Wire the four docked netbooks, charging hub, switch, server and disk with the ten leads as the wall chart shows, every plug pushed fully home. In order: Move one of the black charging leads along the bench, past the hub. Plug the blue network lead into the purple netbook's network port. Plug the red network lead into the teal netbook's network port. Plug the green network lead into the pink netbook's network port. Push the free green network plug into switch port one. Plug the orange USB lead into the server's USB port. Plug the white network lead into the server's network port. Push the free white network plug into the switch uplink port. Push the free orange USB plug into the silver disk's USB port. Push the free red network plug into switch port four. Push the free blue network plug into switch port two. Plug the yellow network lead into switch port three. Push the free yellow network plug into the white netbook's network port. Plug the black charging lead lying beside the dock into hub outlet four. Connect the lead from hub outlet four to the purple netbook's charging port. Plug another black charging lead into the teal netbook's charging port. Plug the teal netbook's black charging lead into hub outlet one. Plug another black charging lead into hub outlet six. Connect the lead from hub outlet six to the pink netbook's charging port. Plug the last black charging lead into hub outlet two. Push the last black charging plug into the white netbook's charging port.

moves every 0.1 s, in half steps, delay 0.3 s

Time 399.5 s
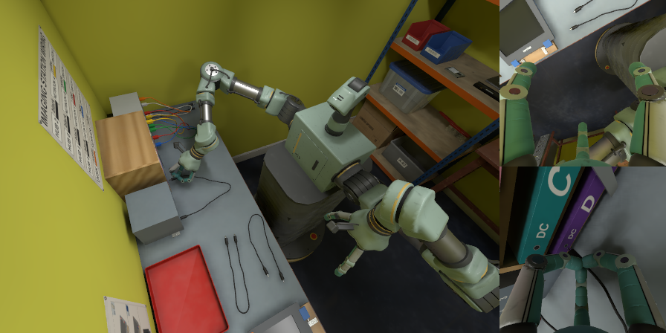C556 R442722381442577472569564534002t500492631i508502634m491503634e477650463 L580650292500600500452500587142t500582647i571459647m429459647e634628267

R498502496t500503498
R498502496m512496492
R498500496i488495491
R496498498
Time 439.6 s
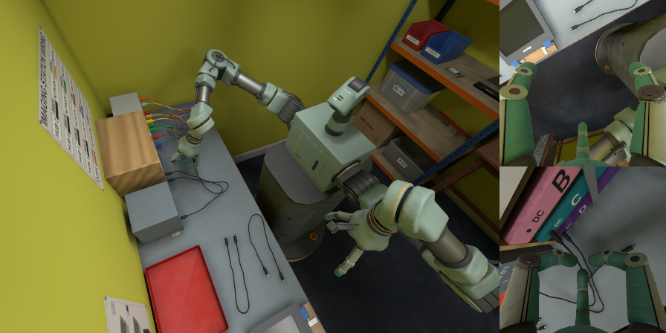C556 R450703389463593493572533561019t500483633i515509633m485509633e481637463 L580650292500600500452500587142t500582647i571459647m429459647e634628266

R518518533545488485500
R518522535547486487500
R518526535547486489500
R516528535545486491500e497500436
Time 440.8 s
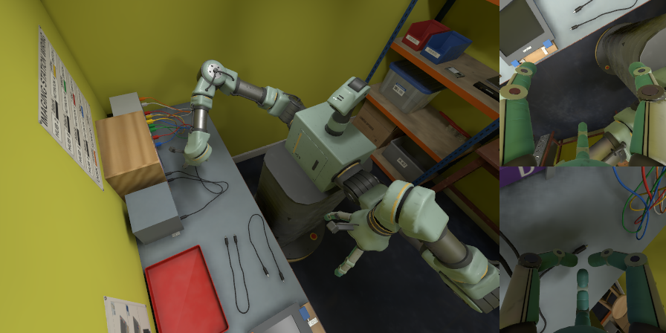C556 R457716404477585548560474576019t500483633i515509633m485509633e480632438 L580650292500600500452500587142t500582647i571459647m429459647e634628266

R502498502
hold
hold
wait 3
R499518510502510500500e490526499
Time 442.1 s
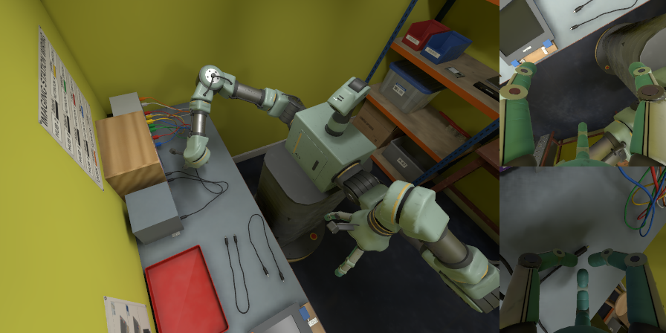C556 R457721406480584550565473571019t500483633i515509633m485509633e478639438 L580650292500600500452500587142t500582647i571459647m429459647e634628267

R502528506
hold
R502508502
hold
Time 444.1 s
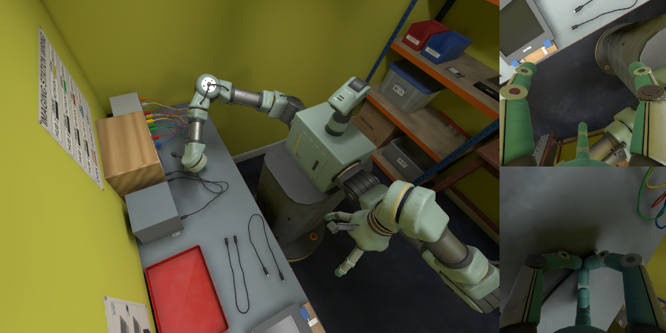C556 R457730407485584552572473564006t500490632i510506630m491506632e475646438 L580650292500600500452500587142t500582647i571459647m429459647e634628266

R502476502i499499500
R502466502
R502460502i499499499
R502460502
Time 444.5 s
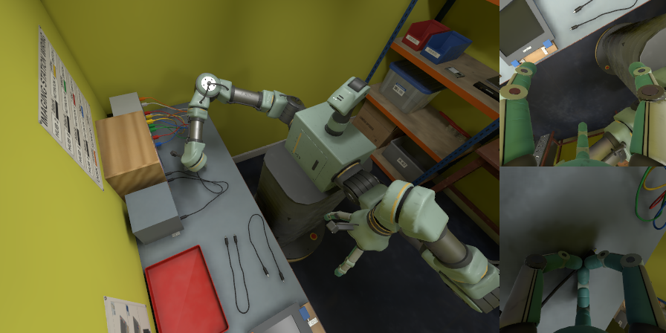C556 R457729408485584553572473564006t500490632i510506631m491506632e475645438 L580650292500600500452500587142t500582647i571459647m429459647e634628266

R500464502m503497498
R500474502
hold
hold
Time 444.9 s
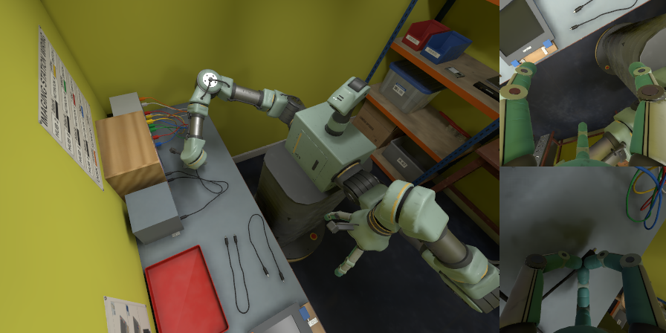C556 R457724408485584552572473564005t500490632i510505631m491506633e477642439 L580650292500600500452500587142t500582647i571459647m429459647e634628266

hold
hold
R504470500500490500500t500503498i499499499m504497497
R510444497502480500500i498499499
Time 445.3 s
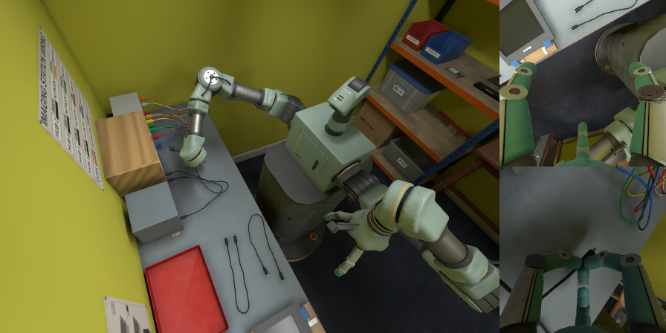C556 R457721408485584553572473564005t500490632i510505631m492506633e477640439 L580650292500600500452500587142t500582647i571459647m429459647e634628266

R519426483502466500500
R530426468502458500500t500504498i498499499m505496496
R537438457502454500500t500505497i497499498m506495495
R540452449502452500500i497498498
R538466445504452502500m507495495
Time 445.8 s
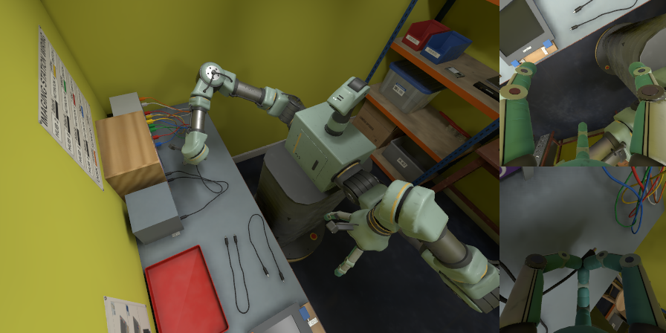C556 R458714407480583551566473570005t500490632i509505630m492506633e479634440 L580650292500600500452500587142t500582647i571459647m429459647e634628266

R536474444502450502500t500504498i500500501m505495496
R534480446502450502500t500503498m504496497
R532484446502450502500m505495496
R530486448502452502500t500504497i499499500
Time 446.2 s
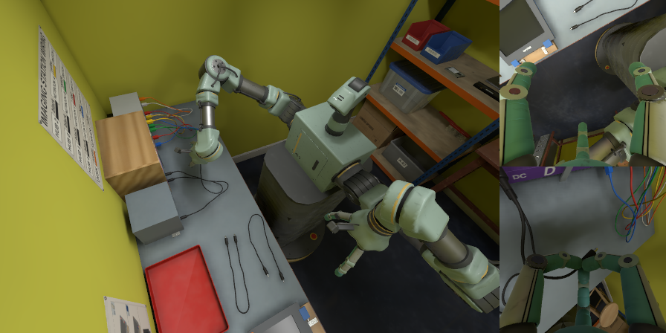C556 R463706399467583545545472585002t500491632i507504629m492506633e483626436 L580650292500600500452500587142t500582647i571459647m429459647e634628266

R528488446502452502500t500505497i498499499m507494495
R524488446500452502500
R520490445500450502500
R518492445500450502500i499500500m505495495
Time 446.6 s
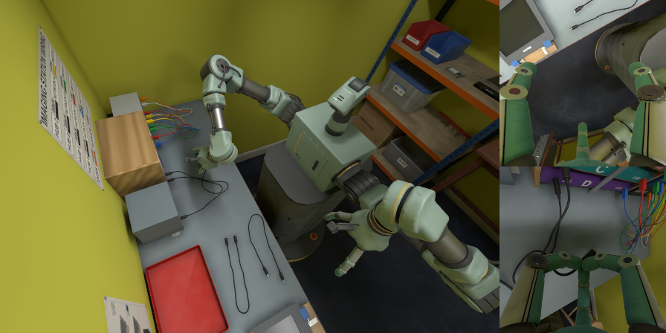C556 R467703390455582537524471593002t500491632i507504629m492507633e486623430 L580650292500600500452500587142t500582647i571459647m429459647e634628266

R516492445500450502500i498499500m506494495
R514494443500450502500i498499499m507494494
R510494441500450502500
R509494436500450502500
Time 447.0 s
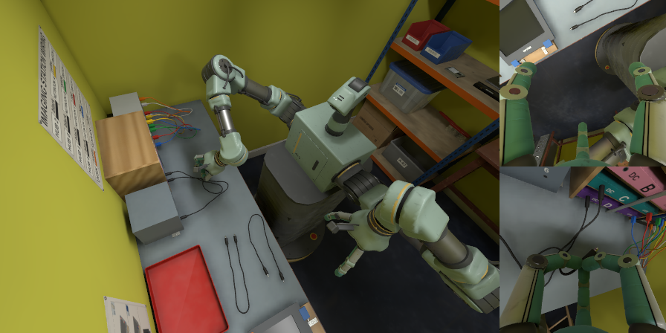C556 R471702379445581522494470595002t500491633i507504629m493507633e488621427 L580650292500600500452500587142t500582647i571459647m429459647e634628266

R505496434500450502500
R501498430500452504500
R497500426500452504500
R494504421498452504500
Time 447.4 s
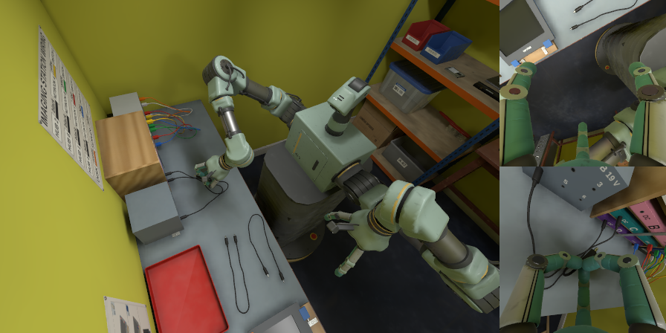C556 R473701369440580506468470590002t500491633i507504629m493507633e488620424 L580650292500600500452500587142t500582647i571459647m429459647e634628266

R488506419498454502500
R481512424498458502500
R477516434498466502500
R472520448498476502500
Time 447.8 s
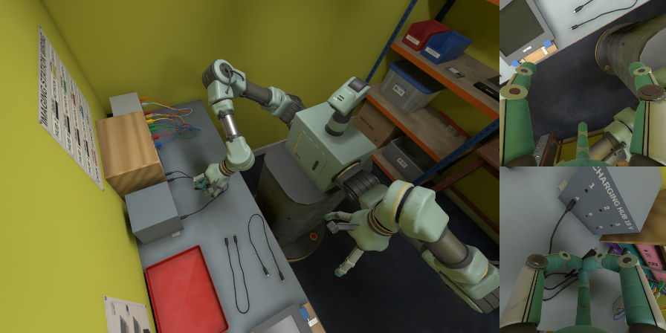C556 R472701356439579489446469578002t500491633i507504629m493507633e488622421 L580650292500600500452500587142t500582647i571459647m429459647e634628266

R471522460498484502500
R470522474
R473520484
R480514493
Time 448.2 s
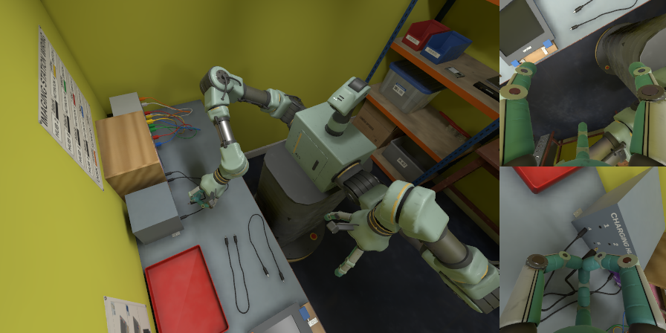C556 R469703345442578478432469566002t500491633i507504629m493507633e486627418 L580650292500600500452500587142t500582647i571459647m429459647e634628266

hold
R496500500500500500500
R500498502
hold
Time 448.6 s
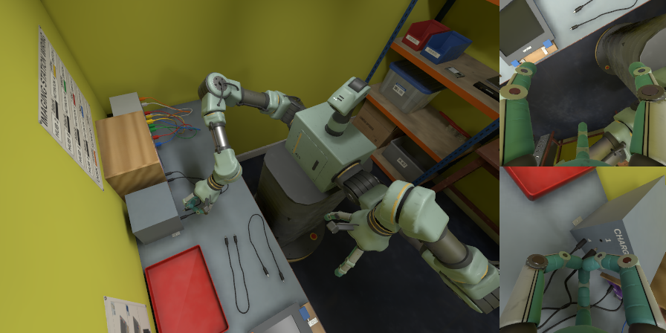C556 R464708339443578474429469563002t500491633i507504629m493507633e484631417 L580650292500600500452500587142t500582647i571459647m429459647e634628266

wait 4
R500496502
R498494498500500496500
R496494496502500494500
R494494494502500494500
